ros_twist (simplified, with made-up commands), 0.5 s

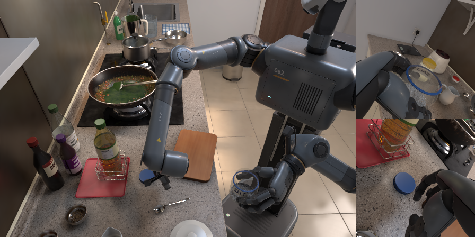R 572 -213 58, 0 5 -100, -38 -92 -5, 14, tips 17 24 108, 26 66 109, 6 44 75, -13 40 66. L 525 63 241, 52 -71 -47, -81 -59 -1, 61, tips 17 -6 123, 27 -82 125, 6 -85 125, -14 -43 56. Camera 921 205 835, -54 -52 -66, -69 73 -1

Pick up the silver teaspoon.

right_twist: {linear: {x: -0.001, y: 0.080, z: -0.021}, angular: {x: 0.05, y: -0.01, z: -0.43}}
right_gripper: {position: 0.010}
right_thumb: {thumb_x: 0.001, thumb_y: 0.008, thumb_z: -0.001}
right_index: {index_x: 0.000, index_y: -0.004, index_z: -0.002}
right_middle: {middle_x: 0.000, middle_y: 0.000, middle_z: -0.002}
right_ring: {ring_x: 0.000, ring_y: 0.000, ring_z: 0.000}
left_twist: {linear: {x: 0.000, y: 0.000, z: 0.000}, angular: {x: 0.00, y: 0.00, z: 0.00}}
left_gripper: {position: 0.046}
left_thumb: {thumb_x: 0.000, thumb_y: 0.000, thumb_z: 0.000}
left_index: {index_x: 0.000, index_y: 0.000, index_z: 0.000}
left_middle: {middle_x: 0.000, middle_y: 0.000, middle_z: 0.000}
left_ring: {ring_x: 0.000, ring_y: 0.000, ring_z: 0.000}
